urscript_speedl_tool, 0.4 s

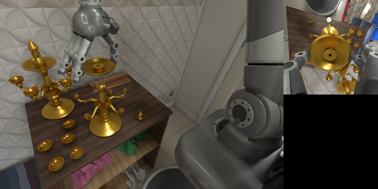R -136 239 442, -1 100 -2, -66 -2 -75, 114, tips 0 -71 176, 30 95 176, 0 66 178, -30 108 170. Base. Camera 571, 5 63 77, 100 -8 0

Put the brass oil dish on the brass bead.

speedl(in_tool([0.000, -0.003, 0.089, 0.00, 0.00, 0.00]), a=5)
rq_move(118)
set_thumb([0.000, 0.007, 0.002])
set_index([0.000, 0.000, 0.000])
set_middle([0.000, 0.007, 0.002])
set_ring([0.000, -0.005, 0.001])
set_base([0.000, 0.000, 0.000])
